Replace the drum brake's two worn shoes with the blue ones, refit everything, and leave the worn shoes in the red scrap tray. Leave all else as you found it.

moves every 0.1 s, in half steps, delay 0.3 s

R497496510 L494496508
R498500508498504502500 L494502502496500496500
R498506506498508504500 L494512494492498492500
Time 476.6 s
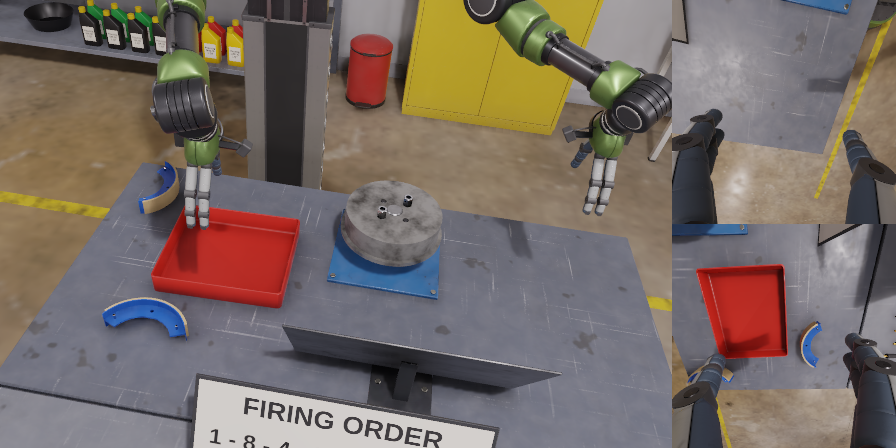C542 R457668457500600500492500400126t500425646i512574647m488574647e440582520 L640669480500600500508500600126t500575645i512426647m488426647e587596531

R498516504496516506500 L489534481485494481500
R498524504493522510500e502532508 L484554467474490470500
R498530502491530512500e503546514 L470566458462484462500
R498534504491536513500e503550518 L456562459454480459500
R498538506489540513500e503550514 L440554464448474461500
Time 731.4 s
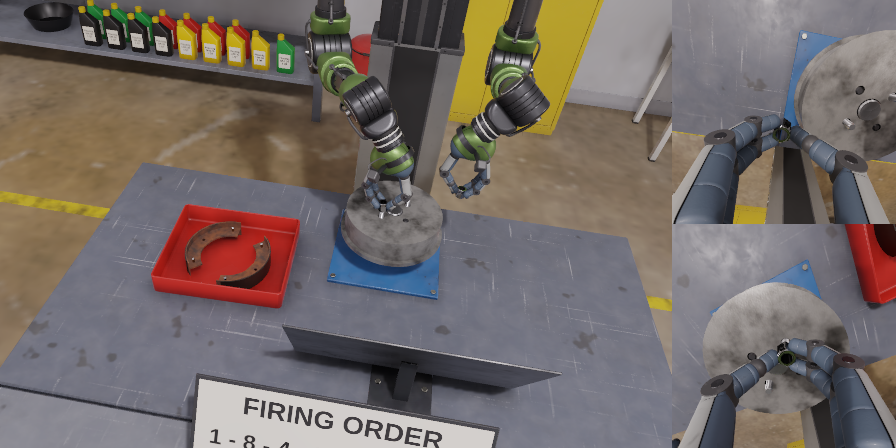C542 R544697492500600501413500549009t500487644i512514646m488512646e511657584 L585690499500600500400500508009t500514644i512487646m488488647e620657579

R499516504
hold
hold
hold
hold
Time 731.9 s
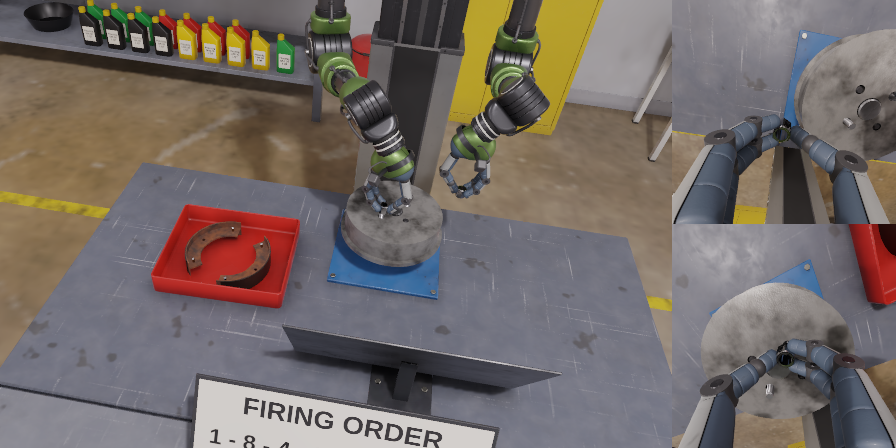C542 R544699492500600500413500549008t500486644i512512645m488511645e511657583 L585690499500600500400500508009t500514644i512487646m488488646e620657579

hold
R499508504
R499506504
R499504504i500491497m500494499
R499502506
R501502504
hold
R501500504
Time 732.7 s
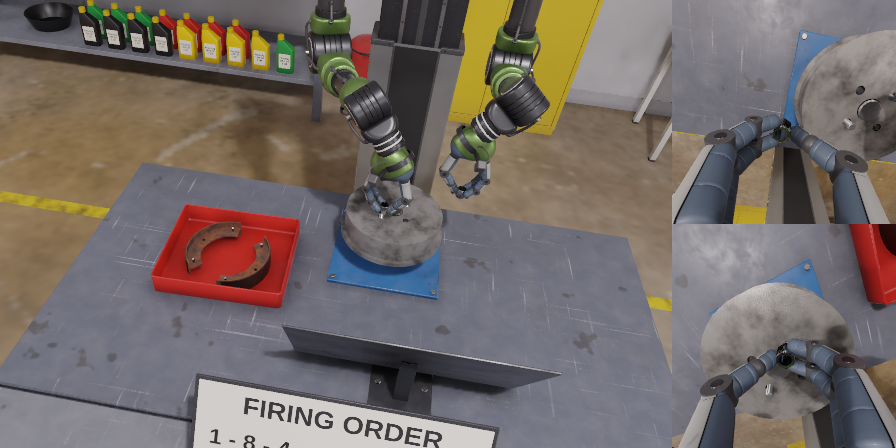C542 R544699492500600500413500549009t500486644i512512645m488511645e511657583 L585690499500600500400500508009t500514644i512487646m488488646e620657579

R500500502
R500500500
R498498500
R496498503
R498502502
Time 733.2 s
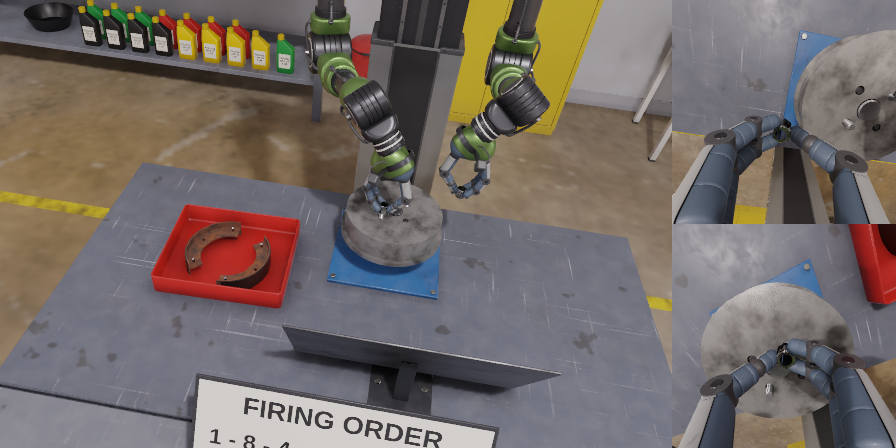C542 R544699492500600500413500549009t500486644i512513646m488511646e511657584 L585690499500600500400500508009t500514644i512487646m488488646e620657579

hold
R500504502
hold
R499506504
R500504502
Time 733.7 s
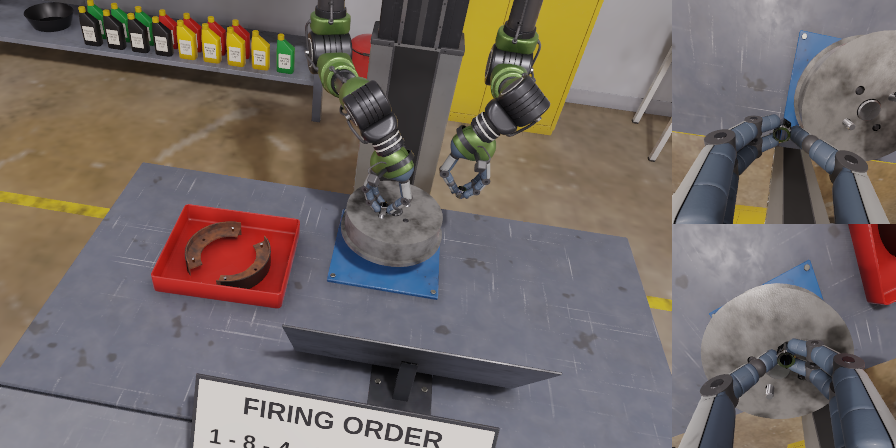C542 R544699492500600500413500549009t500486644i512513646m488511646e511657583 L585690499500600500400500508009t500514644i512487646m488488646e620657579

R499502504
R497502507
hold
R501500508
hold
R501498506
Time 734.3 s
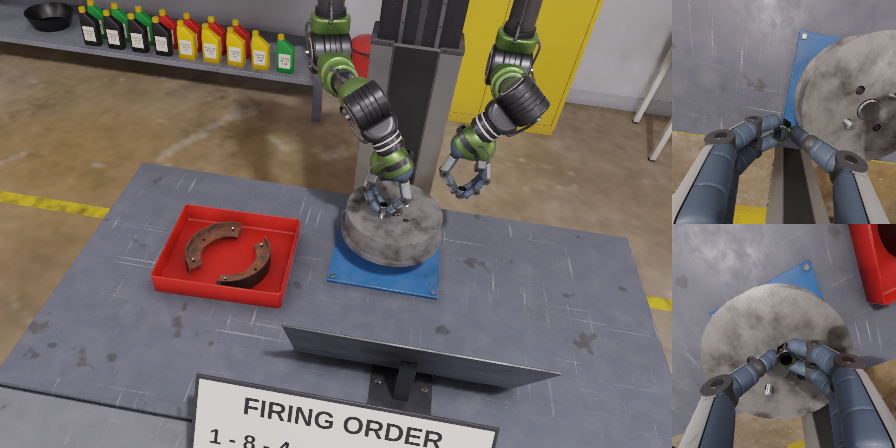C542 R544699492500600500413500549009t500486644i512513646m488511646e511657583 L585690499500600500400500508009t500514644i512487646m488488646e620657579

R502494502m500493497
R502496502 Lt500490497i500510496m500510496
R502502502
R500506502
R500508502
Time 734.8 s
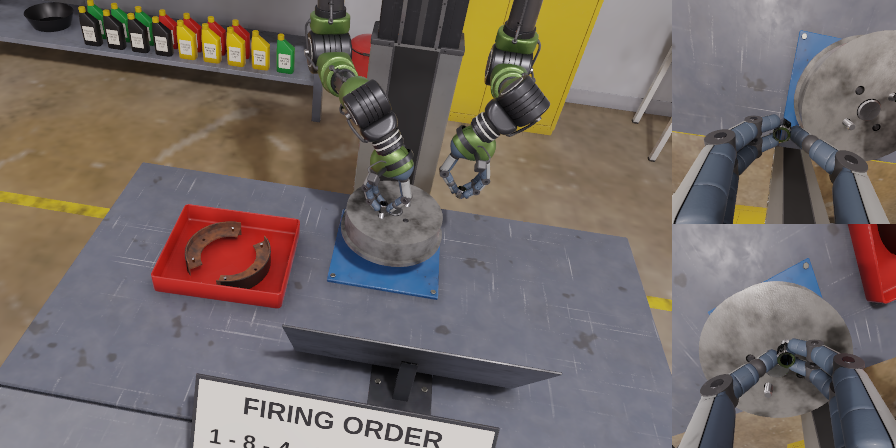C542 R544699492500600501413500549009t500486644i512513646m488511646e511657584 L585690499500600500400500508009t500514644i512487646m488488646e620657579

R500508502
hold
hold
R502502502498500498500
R500502502
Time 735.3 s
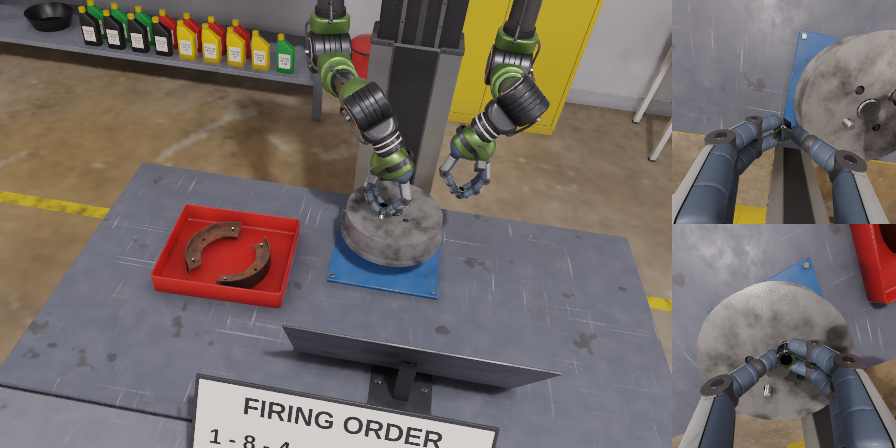C542 R544700492500600501413500549009t500487644i512513646m488511646e511657584 L585690499500600500400500508009t500514645i512488646m488488646e620657579

R500504502495498497500
R500504502495498497500
R500504502495498497500
R500504502495500497500
R502504502495500497500
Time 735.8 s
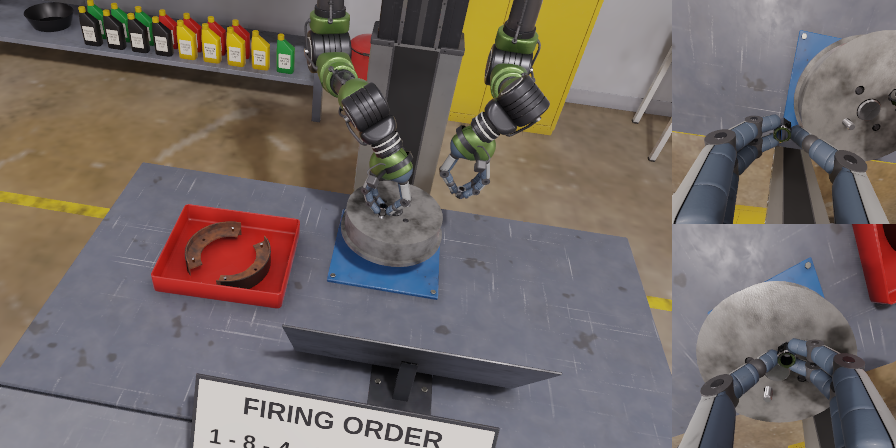C542 R544701492501600499413501549009t500487644i512513646m488512646e510657585 L585690499500600500400500508009t500514645i512488646m488488646e620657579

R500506502496500499500
R500508502496500499500
R500508502496500499500
hold
hold
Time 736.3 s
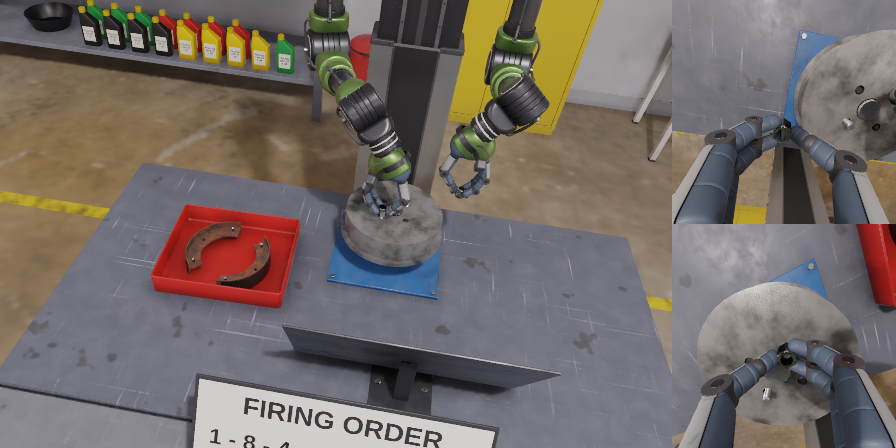C542 R544702492503600496412505548008t500487644i512513646m488512646e510657587 L585690499500600500400500508009t500514645i512488646m488488646e620657579

R500506502498498498500
R500504502
R500500500500500500500
hold
hold
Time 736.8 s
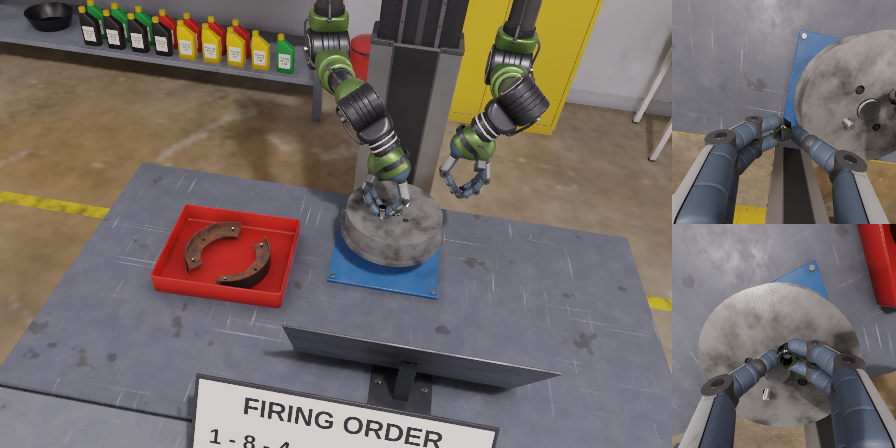C542 R544702493503600494412506548009t500487644i512513646m488512646e510657588 L585690499500600500400500508009t500514645i512488646m488488646e620657579

hold
hold
R500498502
hold
hold
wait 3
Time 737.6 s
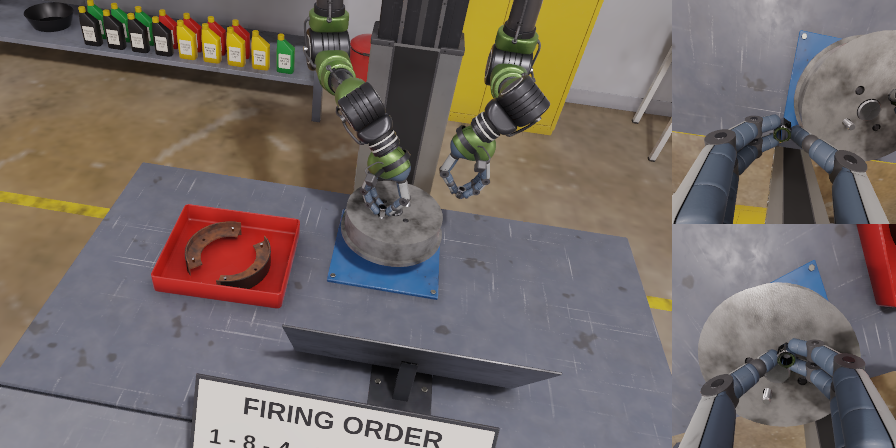C542 R544702493503600495412506548009t500487644i512513646m488512646e510657588 L585690499500600500400500508009t500514645i512488646m488488646e620657579

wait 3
Rt500506498i500494498m500495499
Rt500501500i500499500m500499500
Rt500499500i500501500m500501500
Rt500498500i500502500m500503500
Rt500497500i500504500m500504500
Rt500494500i500506500m500507500
Rt500494500i500507500m500508500
Rt500495500m500508500
Ri500502500m500503500
hold
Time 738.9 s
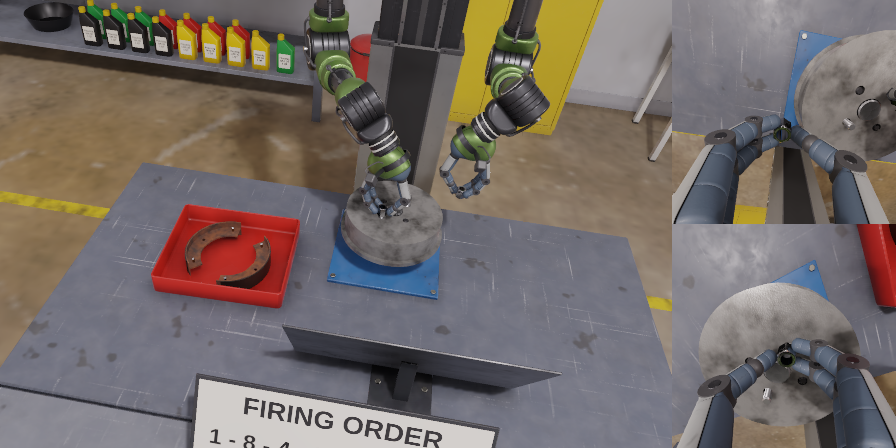C542 R544701492503600494412506548016t500483645i512517646m488516646e510657588 L585690499500600500400500508009t500514645i512488646m488488646e620657579

R500492502
R500478502t500499500
R490466503500498500500t500492500i500507500m500507500 Lt500489495i500509496
R463462508502492502500t500484500i500516500m500515500
R427466511503486504500t500477500i500523500m500523500
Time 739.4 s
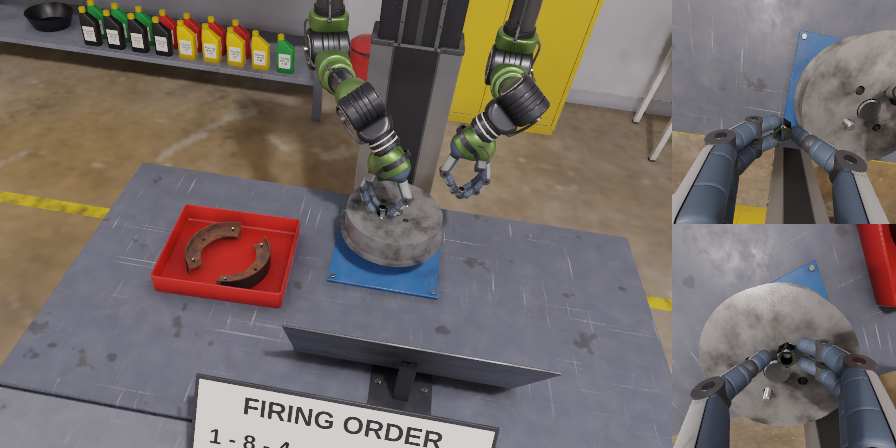C542 R544701492503600494412506548028t500478645i512522646m488522646e510657588 L585690499500600500400500508009t500514645i512488646m488488646e620657579

R391472517505480503500t500474500i500526500m500526500
R370478520505476503500t500473500i500527500m500528500 L490500503
R362480523505474503500t500473500i500527500m500528500 L469500507
R372482522505474505500t500481500i500520500 L441502511
R396486518505478505500t500488499i500513499m500512499 L413504513
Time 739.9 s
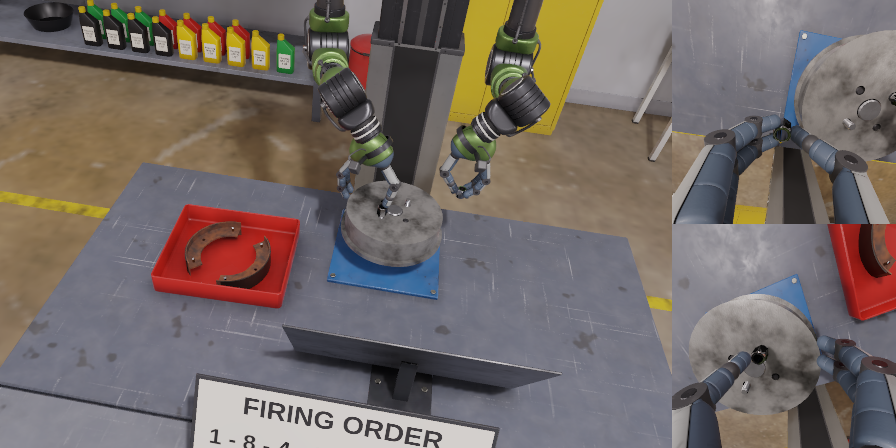C542 R531694494503600496408504540081t500450646i512548647m488548647e510657588 L585690499500600500400500508009t500514645i512488646m488488646e620657579

R425490514505484503500 L395506516
R459494508 L389506517
Rt500499500 L402510519
L431518515
L463524510
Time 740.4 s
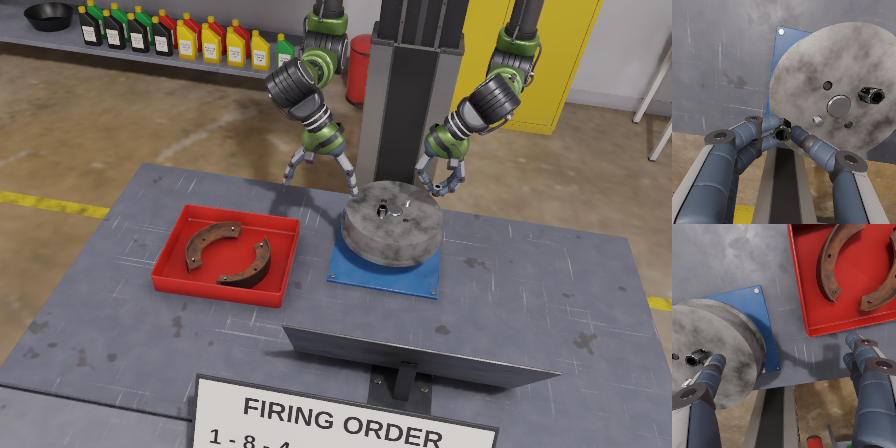C542 R508691498501600499403501525126t500425645i512574646m488574646e509657585 L570692501501600501400501508009t500514645i512488646m488488646e621657577

L486518504
L496510503
hold
hold
hold
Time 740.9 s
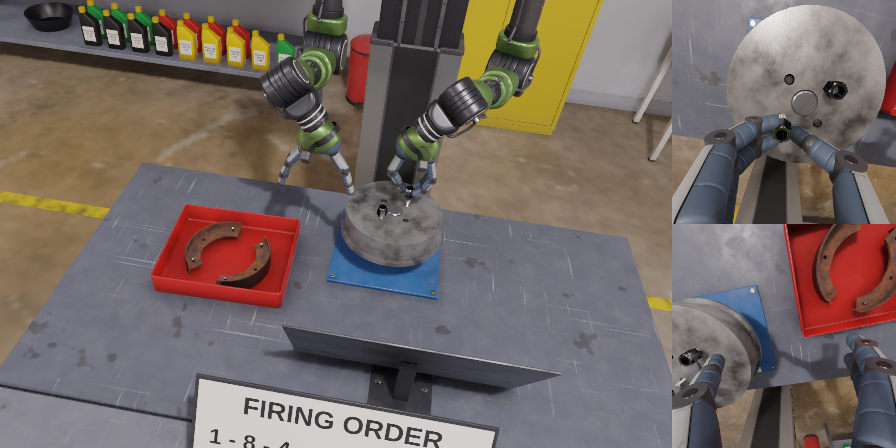C542 R507691498501600500403501524126t500425645i512574646m488574646e508657584 L558695503501600501400501508009t500514645i512488646m488488646e620657574

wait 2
L503506504
L503512506
L503518506
L501520504
L500520502
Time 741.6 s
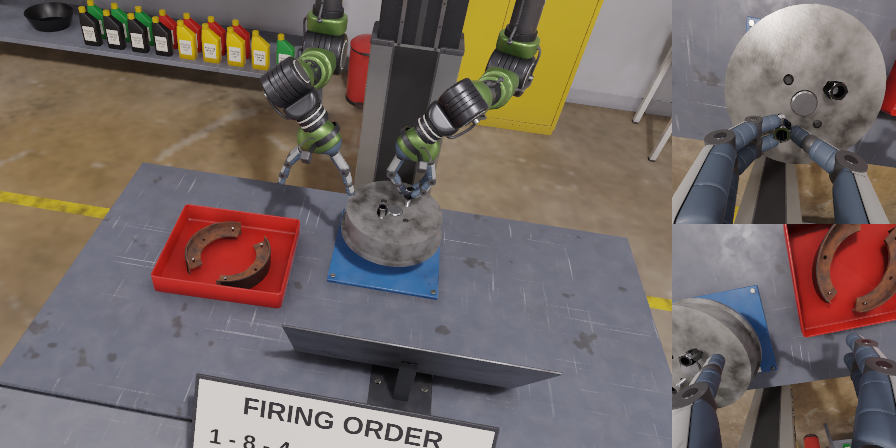C542 R507691498501600500403501524126t500425645i512574646m488574646e508657584 L558696503500600500400500508009t500514645i512488646m488488646e620657574

L500518502
hold
hold
hold
hold
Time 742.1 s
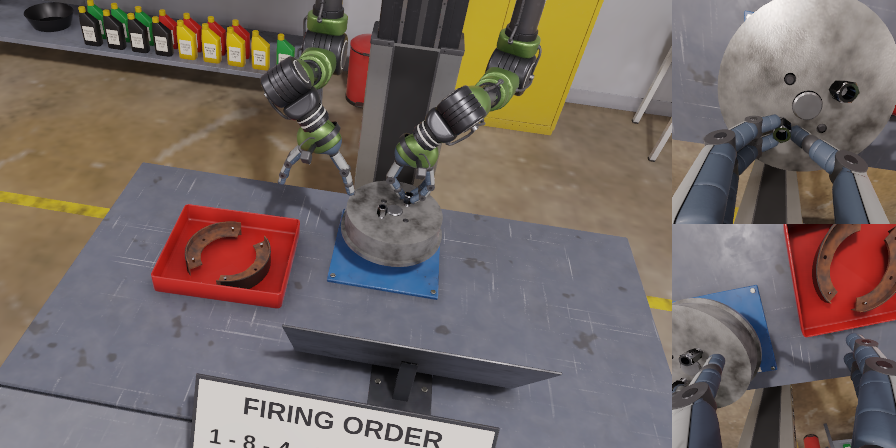C542 R507691498501600500403501524126t500425645i512574646m488574646e508657584 L558700504500600501400500508009t500514645i512488646m488488646e620657575

Lt500495498i500504498m500505498
Lt500500499i500501500m500501500
Lt500501500i500499500m500499500
Lt500502500i500497500m500497500
Lt500503500i500496500m500496500
Lt500507500i500493500m500492500
Li500492501m500492500
L500500502t500504501i500495501
Lm500498500
hold
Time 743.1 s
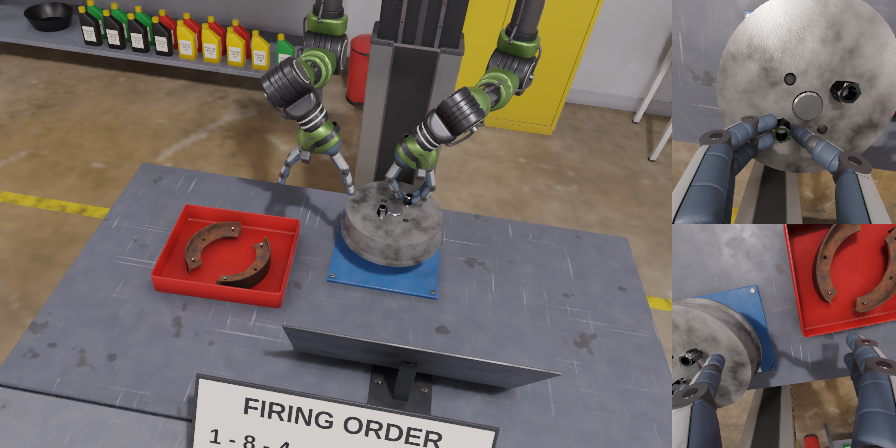C542 R507691498501600500403501524126t500425645i512574646m488574646e508657584 L558701504500600500400500508019t500519645i512483646m488483647e620657575

R513502504 L500490502
R533506507500498500500 L500474502
R560512511500496500500 L515464504t500508500i500492500m500493500
R583516516500494500500 L539466506500502500500t500517500i500484500m500484500
R588516517500492500500 L566476510500506500500t500524500i500477500m500477500
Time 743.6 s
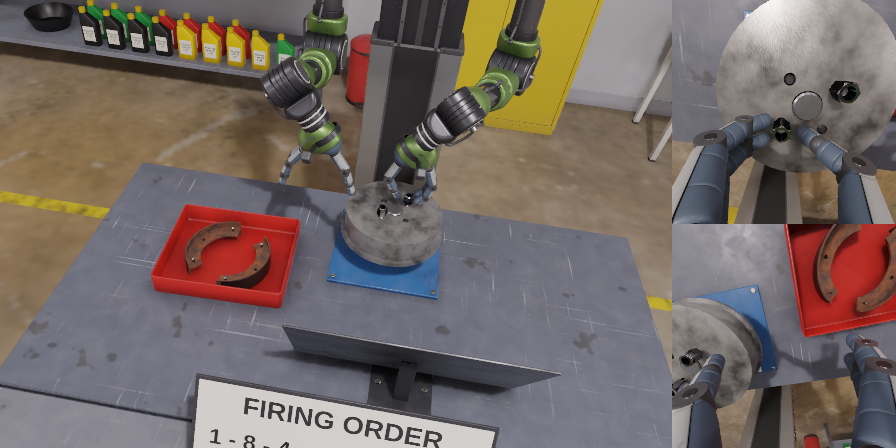C542 R507691498501600500403501524126t500425645i512574646m488574646e508657584 L558700504500600500400500508028t500523646i512478647m488477647e620657575

R577514516 L589486513500508500500t500526500i500474500m500474500
R554508512498496500500 L591494514t500527499i500472499m500473499
L579498512500506500500t500527499i500473499m500472499
L552498508t500520499i500479499m500479499
L527498506
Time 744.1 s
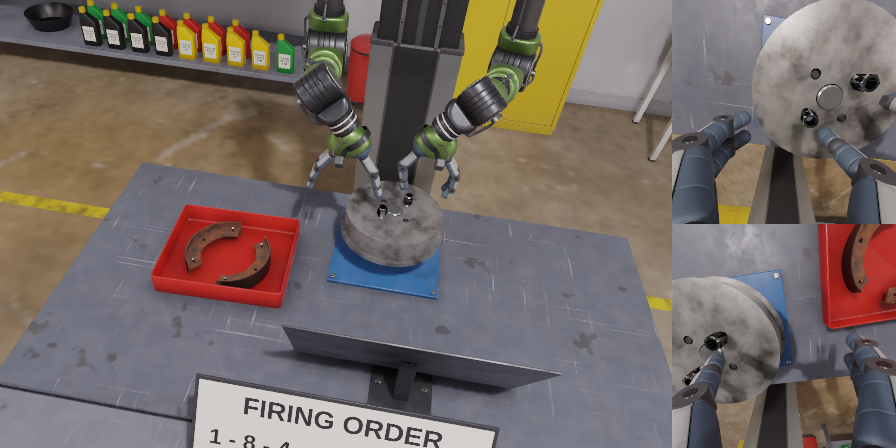C542 R523694501500600500402500520126t500425645i512574646m488574646e509657588 L569695505500600500401500511082t500550646i512452648m488452647e622657579

R500510500 L509508503t500504500
R500526500 L502524502
R500538502 L500538502
R501540504 L501542504
R501532504 L501534504
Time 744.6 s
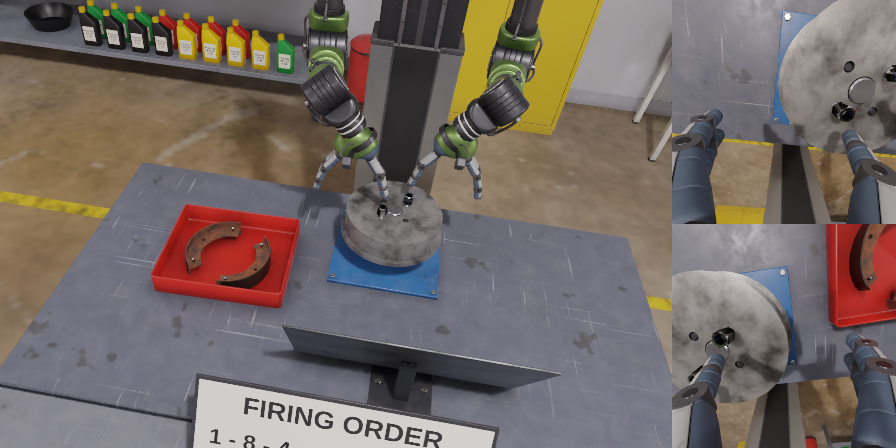C542 R526695501500600499402500520126t500425645i512574646m488574646e509657589 L578695506500600500401500513126t500574645i512426646m488426646e623657584

hold
R500508502
hold
hold
hold
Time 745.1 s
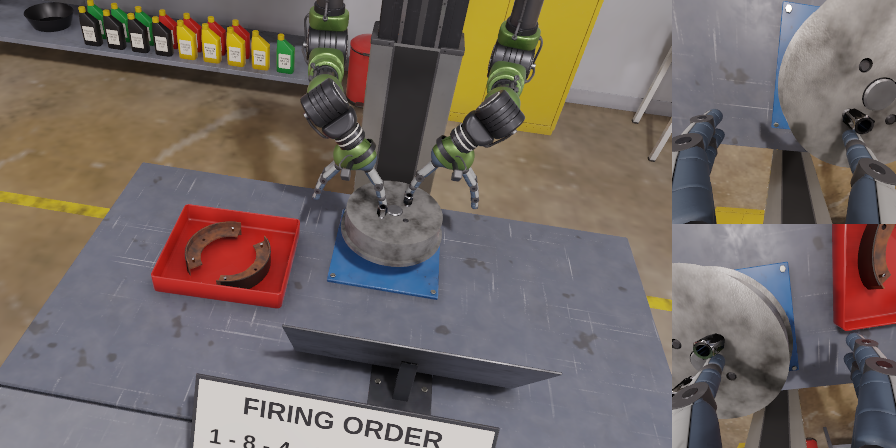C542 R526702501500600500402500520126t500425645i512574646m488574646e509657591 L578702506500600501401500513126t500575645i512426646m488426646e623656585

R507498493 L507500493
R514498486 L514500484
R515498478 L517500477
R514498474500500500500 L514498472t500501500
R507498469 L507498467
R498498464 L498498460
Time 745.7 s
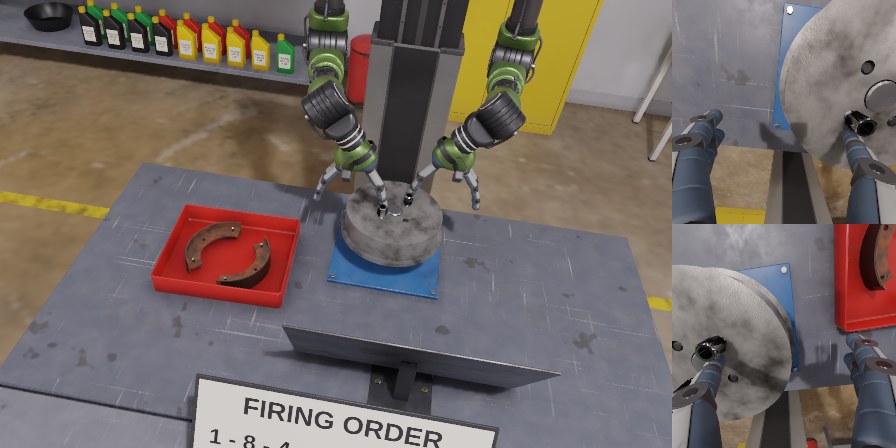C542 R527703500500600500402500520126t500425646i512574646m488574646e509657590 L579702505500600501401500514126t500574646i512426646m488426646e623657584

R488500461 L488500459
R479502469 L481500470t500504498
R473502480t500505502 L475498484t500505497
R473500494t500506503 L473496494t500506497
R475498506 L475496506t500503499
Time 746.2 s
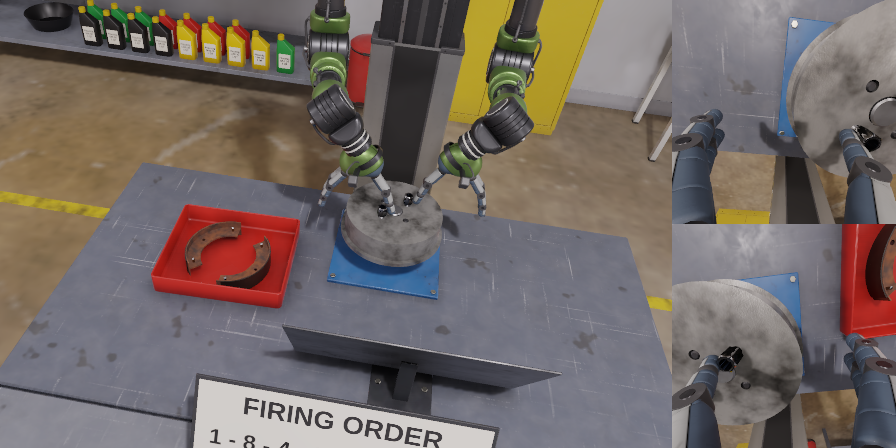C542 R529702496500600499402500518126t500421644i512574646m488574646e510657584 L581702501500600500401500515126t500572647i512426646m488426646e621657579

R478496514t500501501 L478498514t500500501
R483498519 L483500519
R488500524 L488500524t500499500
R494500529 L495500531
R502500536 L500500536
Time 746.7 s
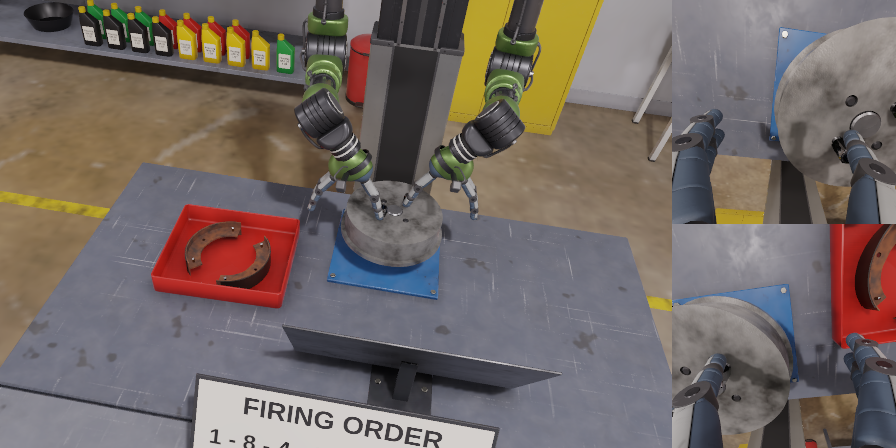C542 R523703492500600499402500520126t500426646i512574646m488574646e509657582 L575702497500600500401500513126t500576645i512426646m488426646e620657576

R512500539t500499499 L510500537
R520500535t500497498 L519500533t500496502
R526498522t500495497 L526500524t500494502
R528500510 L530502512t500493503
R530500499t500492497 L528502498
